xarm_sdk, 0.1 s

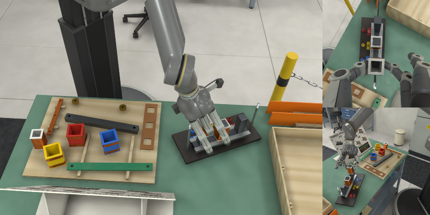R 705 -131 951, 16 33 -93, 91 -41 1, 33, tips 0 -30 175, 30 95 177, 0 27 177, -30 94 176. Base. Camera 1080 -723 1795, -46 48 -75, 72 70 1
arm.set_servo_cartesian([705.5, -131.4, 951.0, 179.6, -21.3, 65.6])
arm.set_gripper_position(183)
arm.move_thumb(0.0, -29.6, 175.2)
arm.move_index(30.3, 94.7, 176.5)
arm.move_middle(0.0, 26.6, 177.4)
arm.move_ring(-30.3, 94.0, 176.0)
base.move(0.0, 0.0, 0.0)

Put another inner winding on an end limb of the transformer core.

arm.set_servo_cartesian([705.6, -131.4, 925.9, 179.4, -21.3, 65.6])
arm.set_gripper_position(100)
arm.move_thumb(0.0, -0.3, 163.4)
arm.move_index(30.3, 94.3, 176.7)
arm.move_middle(0.0, -16.5, 155.5)
arm.move_ring(-30.3, 94.0, 175.9)
